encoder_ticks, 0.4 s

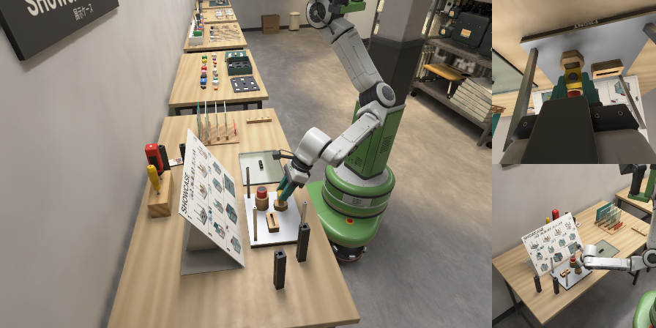R joints -111 46 96 88 -63 -65 -136, 679 301 88, 40 -15 -90, 35 94 0, 31. Torso joints 589. Base. Camera 1089 911 768, -33 -73 -60, -90 44 -4
783,2572,3135,3045,1327,1306,502,31,589,0,0,2048

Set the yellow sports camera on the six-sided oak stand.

784,2571,3135,3041,1327,1307,506,0,589,0,0,2048
